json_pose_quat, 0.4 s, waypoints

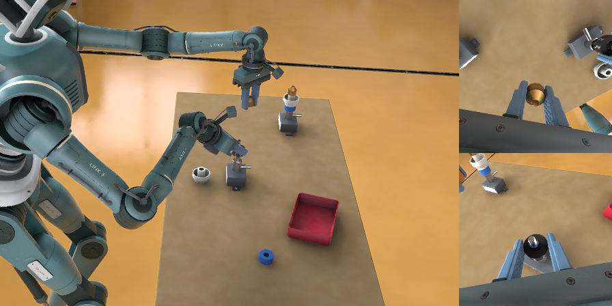R 580 -19 934, 68 36 -64, 47 -88 0, 36. L 632 122 995, 0 0 -100, -83 -55 0, 26. Base. Camera 259 -1529 1997, 16 80 -57, 99 -15 6
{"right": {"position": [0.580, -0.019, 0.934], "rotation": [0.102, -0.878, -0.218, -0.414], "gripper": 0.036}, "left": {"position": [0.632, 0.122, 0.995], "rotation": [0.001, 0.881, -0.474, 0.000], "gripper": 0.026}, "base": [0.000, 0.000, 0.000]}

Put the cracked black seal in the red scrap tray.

{"right": {"position": [0.598, -0.042, 0.998], "rotation": [0.090, -0.881, -0.188, -0.425], "gripper": 0.026}, "left": {"position": [0.631, 0.122, 0.997], "rotation": [0.000, 0.881, -0.474, 0.001], "gripper": 0.000}}
